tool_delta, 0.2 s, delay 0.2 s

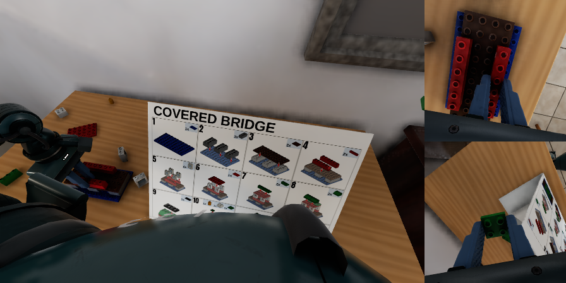R 342 180 228, 0 100 1, -52 1 -86, 31. L -333 455 245, 12 99 -2, -18 0 -98, 14. Base. Head 22 50. Camera 512, 0 77 64, 100 0 0

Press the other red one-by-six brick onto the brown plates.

R500500500500500500469 L499501510499500500486 B500500500 E500500
